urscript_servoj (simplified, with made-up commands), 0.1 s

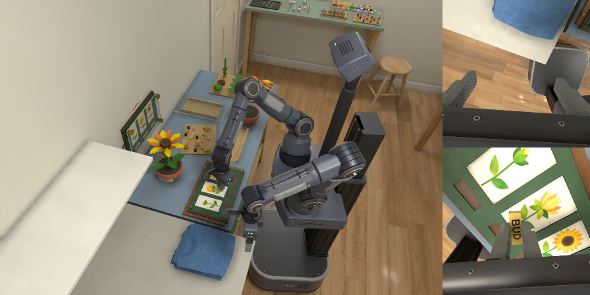R joints -18 57 24 92 -46 56 20, 431 56 74, -1 0 -100, 74 -68 0, 15. L joints 5 -3 -18 107 -21 69 -17, 321 403 253, 0 0 -100, 0 -100 0, 110. Torso joints 498. Base. Camera 418 1011 1335, 1 -69 -72, -100 -4 2
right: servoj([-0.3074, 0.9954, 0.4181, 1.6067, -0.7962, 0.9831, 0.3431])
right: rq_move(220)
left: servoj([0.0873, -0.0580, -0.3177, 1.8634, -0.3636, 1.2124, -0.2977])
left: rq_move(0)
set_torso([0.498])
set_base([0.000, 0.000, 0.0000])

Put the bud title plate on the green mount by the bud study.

right: servoj([-0.3857, 1.0879, 0.4769, 1.5355, -0.8407, 1.0168, 0.1462])
right: rq_move(232)
set_base([0.000, 0.000, 0.0001])
